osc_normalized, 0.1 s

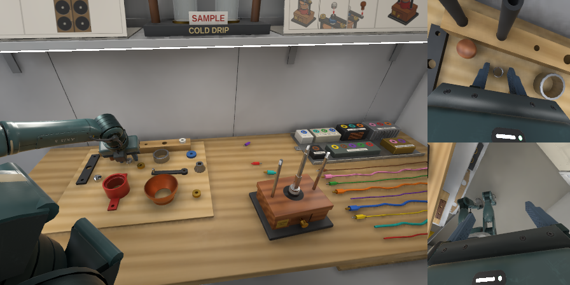R 290 -299 1080, 0 0 -100, 0 -100 0, 110. L 391 623 784, 31 34 -89, 73 -68 -1, 40. Base. Head 35 35. Camera 102 50 1256, 67 46 -58, 57 -82 0

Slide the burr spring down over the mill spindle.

[0.000, 0.000, 0.000, 0.000, 0.000, 0.000, -1.00, 0.000, 0.000, 0.000, 0.000, 0.000, 0.000, 1.00, 0.000, 0.000, 0.000, 0.000, 0.000]
